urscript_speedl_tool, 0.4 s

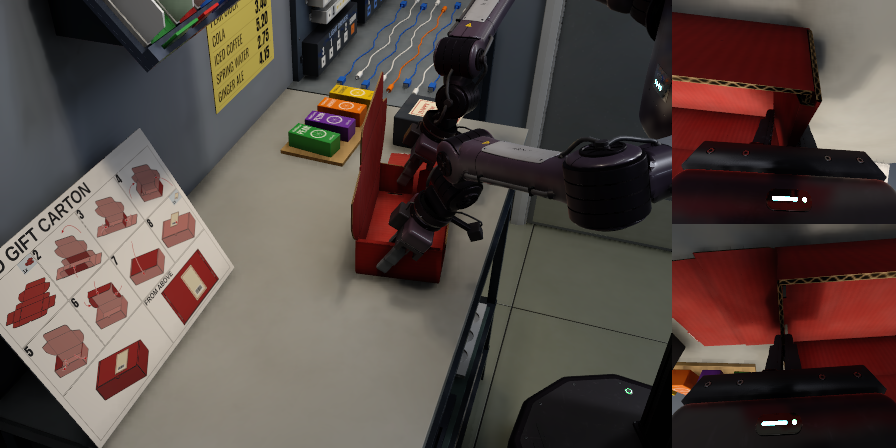R 133 850 1294, -43 90 7, -17 0 -99, 2. L 84 857 1045, -51 85 13, -20 4 -98, 27. Base. Camera 891, 0 60 80, 100 1 0

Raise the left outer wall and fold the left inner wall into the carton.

speedl(in_tool([0.000, 0.000, 0.000, 0.00, 0.00, 0.00]), a=5) # right
rq_move(254) # right
speedl(in_tool([0.000, 0.007, 0.003, -0.04, -0.01, 0.01]), a=5) # left
rq_move(218) # left
set_base([0.000, 0.000, 0.000])
